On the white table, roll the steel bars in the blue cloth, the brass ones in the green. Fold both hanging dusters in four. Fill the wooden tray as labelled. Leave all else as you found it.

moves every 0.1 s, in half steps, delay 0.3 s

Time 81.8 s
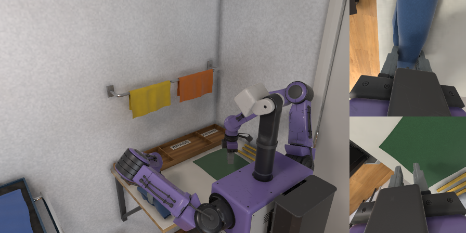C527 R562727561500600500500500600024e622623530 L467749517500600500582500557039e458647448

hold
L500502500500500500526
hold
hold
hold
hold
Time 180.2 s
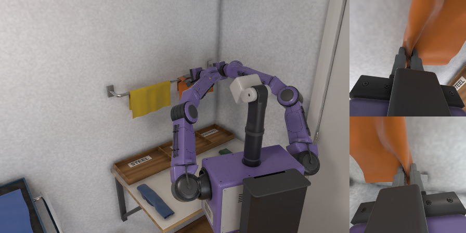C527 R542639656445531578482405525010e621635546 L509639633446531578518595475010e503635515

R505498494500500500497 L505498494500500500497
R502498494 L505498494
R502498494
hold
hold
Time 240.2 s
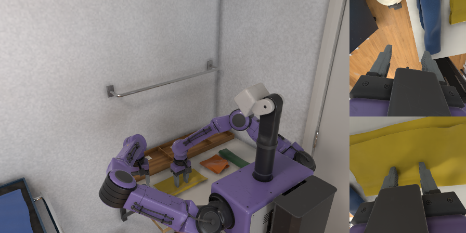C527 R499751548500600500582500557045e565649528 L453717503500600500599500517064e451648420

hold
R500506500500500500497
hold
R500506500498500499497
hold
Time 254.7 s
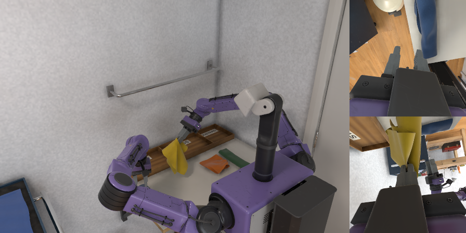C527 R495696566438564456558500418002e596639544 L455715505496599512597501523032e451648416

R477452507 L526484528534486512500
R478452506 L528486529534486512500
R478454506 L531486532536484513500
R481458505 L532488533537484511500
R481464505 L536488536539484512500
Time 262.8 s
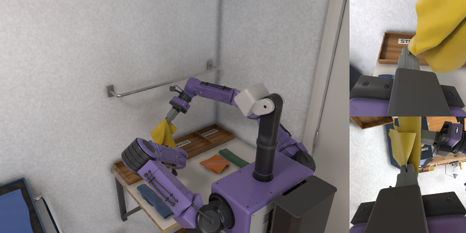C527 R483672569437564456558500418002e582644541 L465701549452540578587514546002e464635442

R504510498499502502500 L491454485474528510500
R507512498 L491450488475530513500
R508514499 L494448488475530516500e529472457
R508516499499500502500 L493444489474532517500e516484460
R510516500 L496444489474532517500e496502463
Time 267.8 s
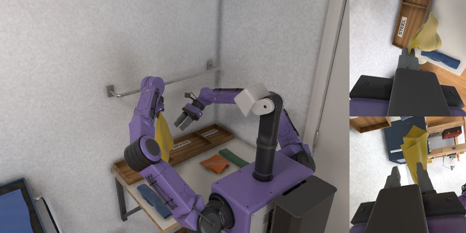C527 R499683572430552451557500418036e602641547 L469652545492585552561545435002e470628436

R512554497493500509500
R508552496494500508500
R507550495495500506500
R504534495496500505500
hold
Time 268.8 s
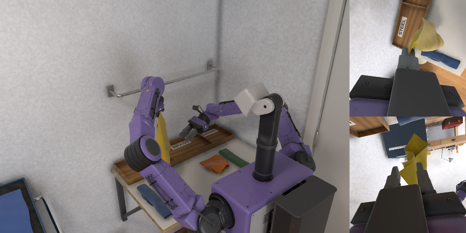C527 R502697571426542448557500418036e608648553 L469652545492585552561545435002e470628436

hold
hold
hold
hold
hold
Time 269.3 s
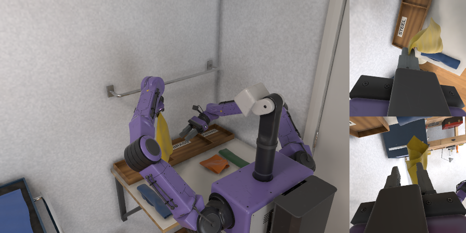C527 R502697571426542448557500418036e608648553 L469652545492585552561545435002e470628436

hold
hold
hold
hold
hold
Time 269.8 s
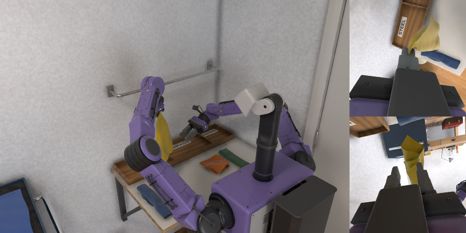C527 R502697571426542448557500418036e608648553 L469652545492585552561545435002e470628436

hold
hold
hold
hold
hold
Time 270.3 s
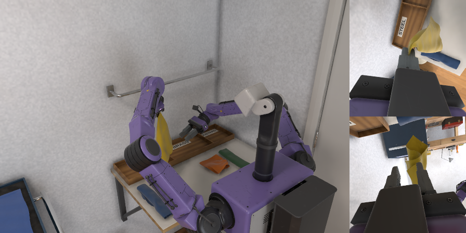C527 R502697571426542448557500418036e608648553 L469652545492585552561545435002e470628436

hold
hold
hold
hold
hold
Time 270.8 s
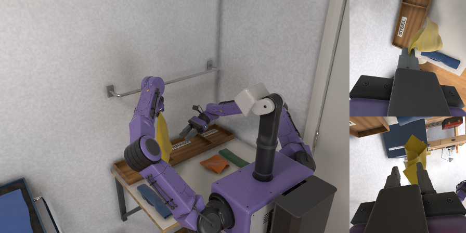C527 R502697571426542448557500418036e608648553 L469652545492585552561545435002e470628436

hold
hold
hold
hold
hold
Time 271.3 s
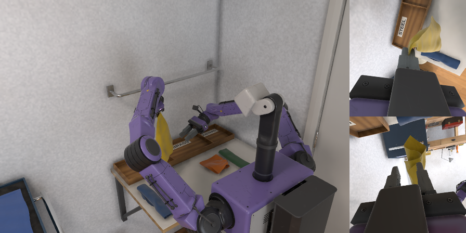C527 R502697571426542448557500418036e608648553 L469652545492585552561545435002e470628436

hold
hold
hold
hold
hold
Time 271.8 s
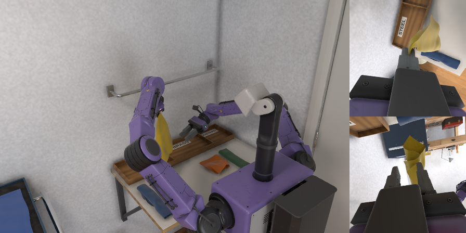C527 R502697571426542448557500418036e608648553 L469652545492585552561545435002e470628436

hold
hold
hold
hold
hold
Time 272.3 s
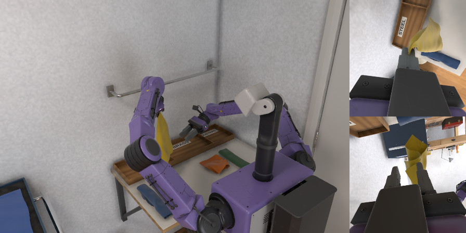C527 R502697571426542448557500418036e608648553 L469652545492585552561545435002e470628436

hold
hold
hold
hold
hold
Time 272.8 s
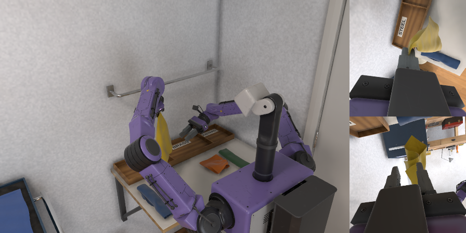C527 R502697571426542448557500418036e608648553 L469652545492585552561545435002e470628436

hold
hold
hold
hold
hold
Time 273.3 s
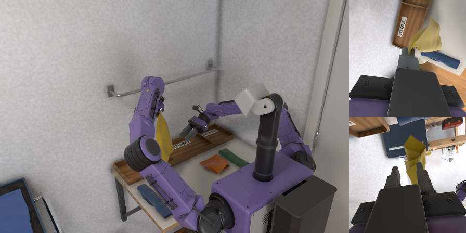C527 R502697571426542448557500418036e608648553 L469652545492585552561545435002e470628436

R501498496500498500500 L500502503500508500500
R502498491 L501504506500516500500
R501498488499496502500 L498506509500522500500
R503498487 L498508509500524500500
R503498487 L498506509500526500500
R504496485499498502500 L500508510500528500500e480524515
R504496485499496502500 L501506511500530500500e481526518
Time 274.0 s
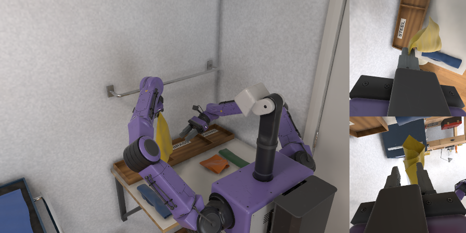C527 R503696570426542447558500419036e608648553 L469652546496585552555545430002e468630437

R502496484 L501508511500530500500
R502496484499496502500 L500510513500530500500
R502496484498496503500 L500510513501532498500
R504496482 L501510511500534500500
R505496481498496503500 L501510511500536500500
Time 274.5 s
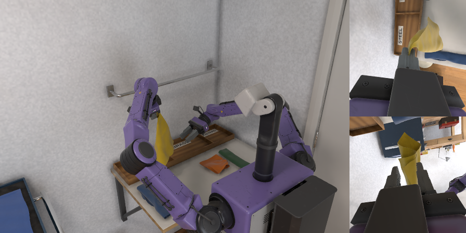C527 R503696567427540445560500420036e609647552 L469654548507585551540545420002e464634441

R503496480499496502500 L500510513500536500500
R505496481499494502500 L500510513500536500500
R503496480499494502500 L499510512500534500500
R504496482 L500510510502534501500
R502496484498496503500 L500508510501532498500
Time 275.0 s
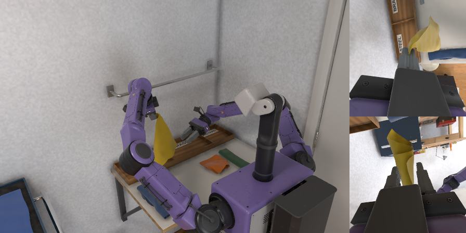C527 R504695564428538443562500422036e611647552 L469656551519586548519545413002e463639446

R504496485 L501508508501530498500
R504498485 L499508507500526500500
R503498487499498502500 L499508507500524500500
R501498488 L501506506500522500500
R503498490499496502500 L499504504500518500500
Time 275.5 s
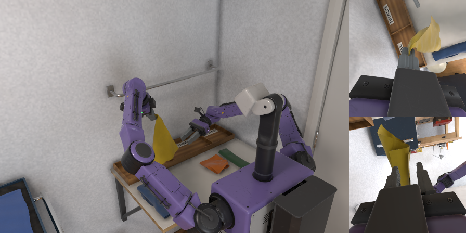C527 R505694560429536440564500424036e612647552 L469658553531585542497545411002e463643453

L500504503500512500500
hold
hold
hold
hold
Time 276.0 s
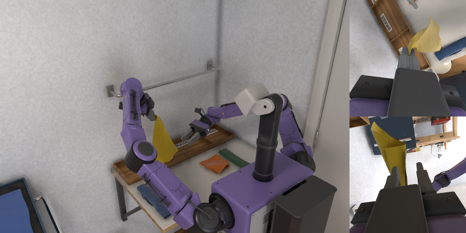C527 R505694558430536439566500425036e612647552 L469659554536585538487545412002e465644457

hold
R492502494500500500492
R487504487
R481508482
R479510481 L500500500
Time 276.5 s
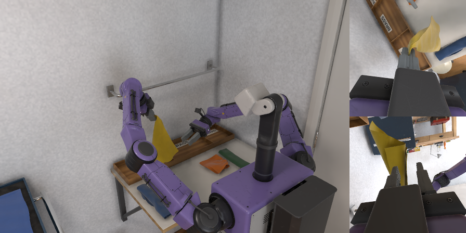C527 R505694558430536438566500425034e612647552 L469659554536585538486545412002e465644457

R479510481
R476510481
R475512480
R472512478
R473514476
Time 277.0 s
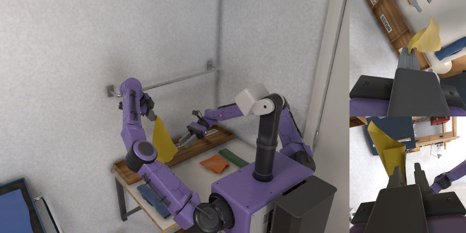C527 R500696554430536438566500425028e609647552 L469659554536585538486545412002e465644457

R473512476
R476512479
R478510480
R480508484
R483508486
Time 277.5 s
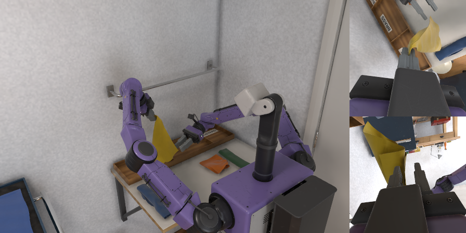C527 R495699550430536438566500425028e605648552 L469659554536585538486545412002e465644457

R489504491
hold
hold
hold
R500500500500500500472
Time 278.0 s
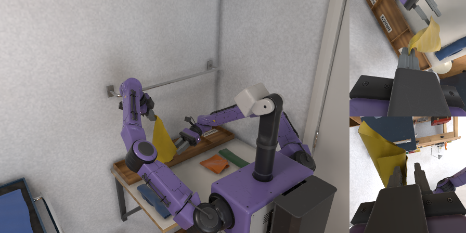C527 R492700547430536438566500425028e602648552 L469659554536585538486545412002e465644457

R500500500
hold
hold
hold
hold
hold
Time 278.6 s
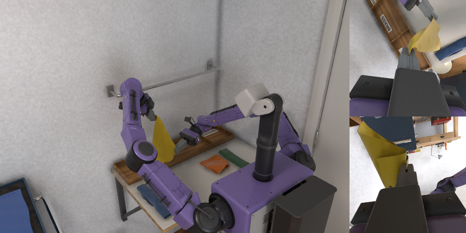C527 R492700547430536438566500425002e602648552 L469659554536585538486545412002e465644457

hold
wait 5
R518496506506502492500 L503502487498494503500
R534492514511504486500 L504506475495488506500
R549486518518506481500 L507508465491482508500
R555484518519506479500 L509510459490480510500
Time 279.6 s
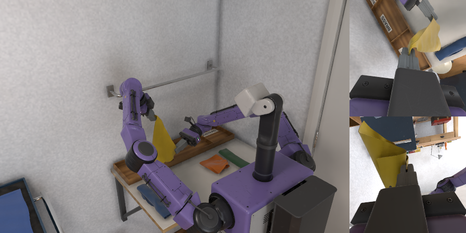C527 R493700548430537439565500424002e603648552 L469660554535586538487545411002e465644457

R555484518520506478500 L511512460490478510500
R555486520519506476500 L511516460489478511500e489486459
R555488520520506475500 L511518460489476511500
R555486518521508473500 L512520459487476510500
R554486515524508473500 L515522458487476510500
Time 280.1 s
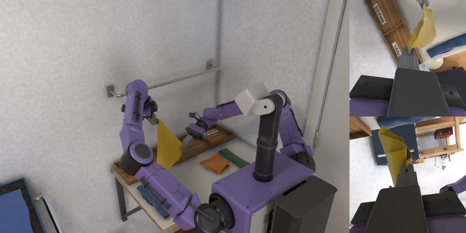C527 R503697551434553448562500422002e609637545 L471662546524590537497539408002e462640447

R554484512525508471500 L515524458487474510500
R551484512525508471500 L515524458487474513500
R548484510523508470500 L516528460486472512500
R545484505525506469500 L521530458483470512500
R544484502526504467500 L523534457480468512500
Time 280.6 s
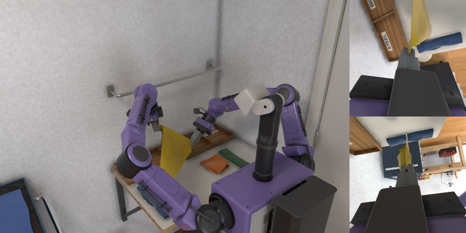C527 R514694554443572461558502418002e612626534 L474667538510594532511531406002e462637439

R544484499527502465500 L523536457477466513500
R542482498524502466500 L523538457476466511500
R538484497523500467500 L524540463476468511500
R535486497521500470500 L524540466477470510500
R531488496521500473500 L523540470480472510500
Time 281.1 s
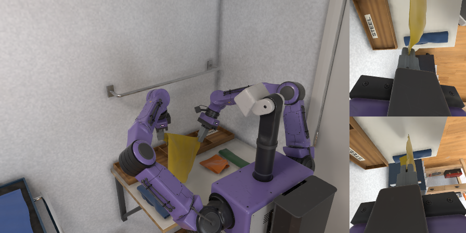C527 R524691555463590479556504417002e610617520 L478674528495598518532519407002e466631436

R528488497520500475500 L523536474483474509500
R523488493519500476500 L521534476484478508500e525488517
R521488493514500478500e486494466 L520532478484480508500e524490519
R517490491513500480500e495496481 L519532482485482506500e521492519
R513492493512500481500e505498497 L517528485487482507500e522492517
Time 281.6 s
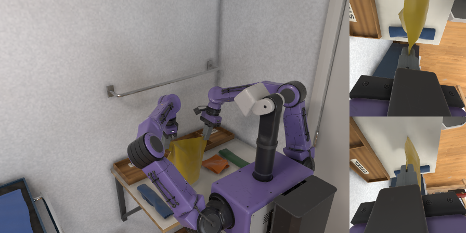C527 R530688554479597491557505418002e605614509 L483682523486599504547510413002e473626439

R509496495 L513520490
L508510493496492502500
L502502497
hold
hold
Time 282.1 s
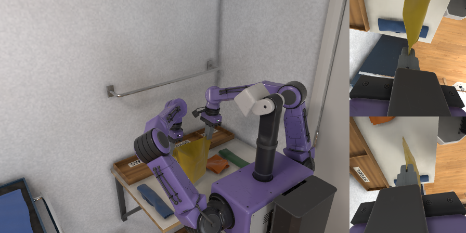C527 R533687553490599499557505418002e605613507 L486687520482598495556506417002e477625442

hold
hold
hold
hold
hold
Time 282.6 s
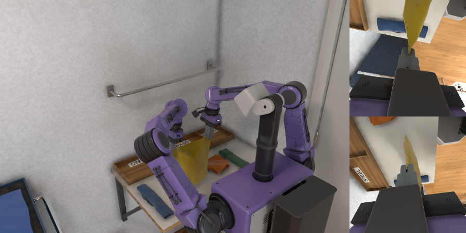C527 R533687553490599499557505418002e605613507 L486687520483598494557505418002e477625442

hold
L500500500
hold
hold
hold
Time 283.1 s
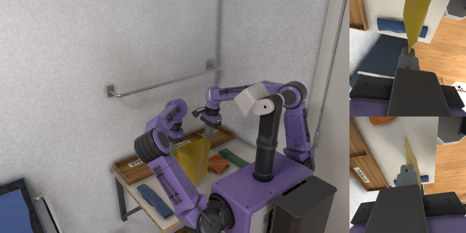C527 R532687553490599499557505418002e605613507 L486687520483598494557505418002e477625442

hold
hold
hold
hold
hold
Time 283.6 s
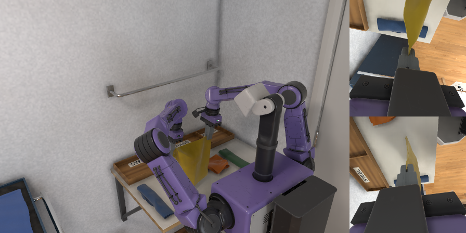C527 R532687553490599499557505418002e605613507 L486687520483598494557505418002e477625442

hold
hold
hold
hold
hold
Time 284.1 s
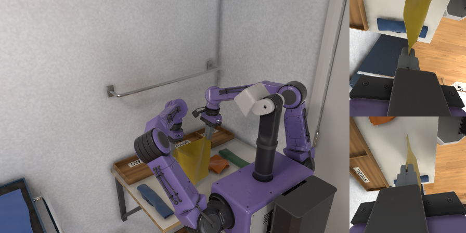C527 R532687553490599499557505418002e605613507 L486687520483598495557505418002e477625442

hold
hold
hold
hold
hold
